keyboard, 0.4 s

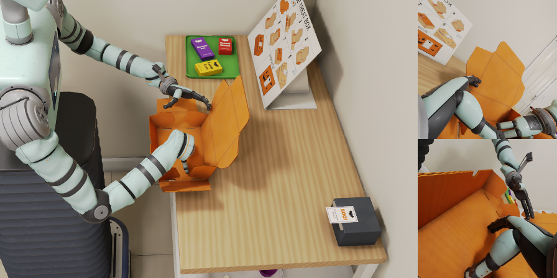R 12 1317 1125, 22 98 1, -1 -1 100, 81, tips 13 -8 103, 18 89 104, 4 89 105. L 5 1230 1263, 10 6 -99, -99 -3 -11, 81, tips 13 31 89, 18 -109 90, 4 -110 92. Base. Camera 2190, 4 73 68, 100 -6 0

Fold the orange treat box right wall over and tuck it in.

R> x11 index 0 -9 3 L> a1 f16 s6 j5 thumb 0 -4 2 index 0 3 2 middle 0 3 2
